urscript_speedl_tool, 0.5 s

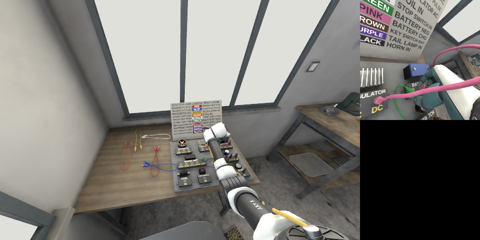R 290 657 575, 10 99 -7, 55 1 84, 13, tips 15 27 125, 16 67 125, 7 43 74, -10 40 66, -22 39 59. Base. Camera 740, 0 62 78, 100 -1 0

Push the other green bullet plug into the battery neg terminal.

speedl(in_tool([0.002, 0.001, 0.026, 0.00, 0.00, 0.00]), a=5)
rq_move(219)
set_thumb([0.000, 0.000, 0.000])
set_index([0.000, 0.000, 0.000])
set_middle([0.000, 0.000, 0.000])
set_ring([0.000, 0.000, 0.000])
set_little([0.000, 0.000, 0.000])
set_base([0.000, 0.000, 0.000])
